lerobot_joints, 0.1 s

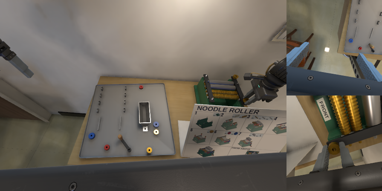R joints 105 74 -118 102 -76 1 43, 415 -547 152, 0 0 -100, 96 -28 0, 24. L joints 151 50 -135 118 -80 33 136, 421 400 396, 0 0 -100, -17 -98 0, 110. Torso joints 807. Base. Head -3 56. Camera 121 -4 671, 56 -3 -83, -5 -100 0
{"right_j1.pos": 105.4, "right_j2.pos": 74.4, "right_j3.pos": -118.1, "right_j4.pos": 101.9, "right_j5.pos": -76.1, "right_j6.pos": 1.2, "right_j7.pos": 43.3, "right_grip.pos": 22, "left_j1.pos": 150.5, "left_j2.pos": 50.5, "left_j3.pos": -135.0, "left_j4.pos": 117.9, "left_j5.pos": -79.7, "left_j6.pos": 33.3, "left_j7.pos": 135.7, "left_grip.pos": 100, "t1.pos": 807.1, "forward.pos": 0.0, "left.pos": 0.0, "turn_left.pos": 0.0, "pan.pos": -3.1, "tilt.pos": 56.0}

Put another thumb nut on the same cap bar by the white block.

{"right_j1.pos": 104.0, "right_j2.pos": 74.6, "right_j3.pos": -116.1, "right_j4.pos": 102.2, "right_j5.pos": -76.8, "right_j6.pos": 0.8, "right_j7.pos": 61.0, "right_grip.pos": 34, "left_j1.pos": 150.6, "left_j2.pos": 50.5, "left_j3.pos": -135.1, "left_j4.pos": 117.8, "left_j5.pos": -79.8, "left_j6.pos": 33.3, "left_j7.pos": 135.6, "left_grip.pos": 100, "t1.pos": 807.1, "forward.pos": 0.0, "left.pos": 0.0, "turn_left.pos": 0.0, "pan.pos": -3.2, "tilt.pos": 56.0}
